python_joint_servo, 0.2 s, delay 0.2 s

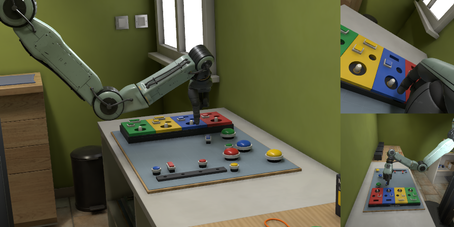R joints -15 33 85 38 -105 -64, 602 273 99, -1 0 -100, -6 100 0, 50, tips 19 9 149, 19 103 150, 8 53 90, -13 49 80. Torso joints 611. Base. Camera 678 -1611 572, -9 97 -24, 100 8 -5
arm.servo_j([-0.267, 0.569, 1.485, 0.662, -1.840, -1.109])
arm.gripper.move(0.050)
arm.move_thumb(0.019, 0.009, 0.149)
arm.move_index(0.019, 0.103, 0.150)
arm.move_middle(0.008, 0.053, 0.090)
arm.move_ring(-0.013, 0.049, 0.080)
torso.move(0.611)
base.move(0.000, 0.000, 0.000)

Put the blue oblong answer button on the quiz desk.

arm.servo_j([-0.192, 0.610, 1.349, 0.651, -1.778, -1.193])
arm.move_middle(0.008, 0.053, 0.089)
